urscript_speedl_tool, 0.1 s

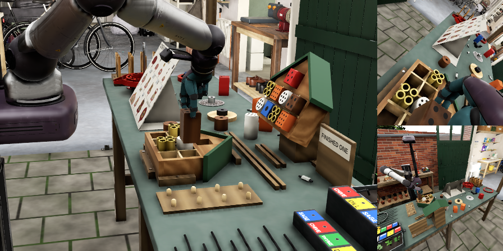R 10 366 1264, -1 100 0, -24 0 97, 43, tips 15 16 124, 24 75 125, 6 74 125, -10 42 56, -22 42 51. Base. Camera 561, 1 31 95, 100 -2 0

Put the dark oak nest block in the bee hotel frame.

speedl(in_tool([0.000, 0.000, 0.000, 0.00, 0.00, 0.00]), a=5)
rq_move(179)
set_thumb([0.000, 0.000, 0.000])
set_index([0.000, 0.000, 0.000])
set_middle([0.000, 0.000, 0.000])
set_ring([0.000, 0.000, 0.000])
set_little([0.000, 0.000, 0.000])
set_base([0.000, 0.000, 0.00])
